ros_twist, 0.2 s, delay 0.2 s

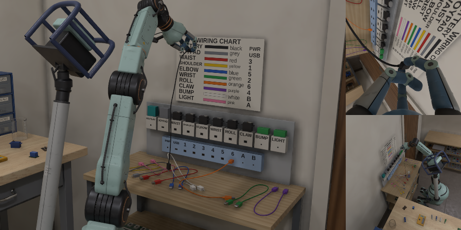R 504 16 545, 74 -23 -63, 60 -19 78, 21, tips 0 29 102, 13 2 142, -13 3 142. Base. Camera -942 -800 652, 83 51 -22, 53 -85 1

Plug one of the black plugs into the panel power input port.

twist: {linear: {x: 0.000, y: 0.000, z: 0.000}, angular: {x: 0.00, y: 0.00, z: 0.00}}
gripper: {position: 0.006}
thumb: {thumb_x: 0.000, thumb_y: 0.000, thumb_z: 0.000}
index: {index_x: 0.000, index_y: 0.000, index_z: 0.000}
middle: {middle_x: 0.000, middle_y: 0.000, middle_z: 0.000}
cmd_vel: {linear: {x: 0.000, y: 0.000}, angular: {z: 0.00}}
